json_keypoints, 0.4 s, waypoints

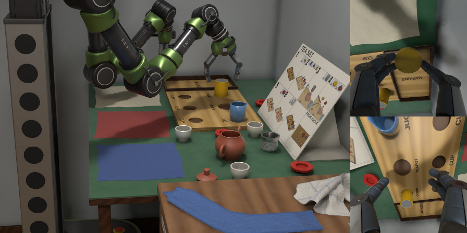R 537 127 137, 1 1 -100, -100 3 -1, 85, tips 0 -51 146, 12 50 147, -12 50 147. L 350 414 112, 0 -1 -100, 18 98 -1, 47, tips 0 32 145, 12 -33 146, -12 -31 146. Base. Camera 159 -1870 763, 10 93 -36, 100 -10 2
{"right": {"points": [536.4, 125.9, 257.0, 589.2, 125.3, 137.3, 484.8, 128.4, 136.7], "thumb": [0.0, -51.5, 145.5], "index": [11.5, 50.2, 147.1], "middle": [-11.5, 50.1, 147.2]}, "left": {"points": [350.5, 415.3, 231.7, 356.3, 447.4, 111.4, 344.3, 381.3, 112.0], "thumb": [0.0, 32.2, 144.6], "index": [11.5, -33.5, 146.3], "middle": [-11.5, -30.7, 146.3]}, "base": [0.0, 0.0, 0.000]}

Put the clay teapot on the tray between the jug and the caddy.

{"right": {"points": [522.2, 4.1, 261.6, 578.3, -7.8, 141.5, 465.5, 15.9, 141.8], "thumb": [0.0, -57.2, 145.5], "index": [11.5, 56.3, 146.9], "middle": [-11.5, 56.3, 147.0]}, "left": {"points": [350.5, 414.8, 231.9, 354.9, 439.9, 111.7, 345.6, 388.4, 112.0], "thumb": [0.0, 19.3, 142.1], "index": [11.5, -19.7, 143.9], "middle": [-11.5, -21.5, 144.6]}, "base": [0.2, 0.1, 0.000]}
